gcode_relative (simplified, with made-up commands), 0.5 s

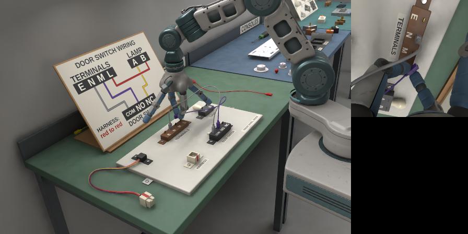R 565 156 65, -1 0 -100, 95 -33 -1, 5, tips 0 -11 158, 120 0 142, 0 14 158, -118 0 143. Base. Camera -187 862 601, 65 -60 -47, -70 -71 -8

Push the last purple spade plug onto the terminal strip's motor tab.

G91 G1 X-0.9 Y2.2 Z-5.0 A0.0 B0.0 C0.2 S0.0
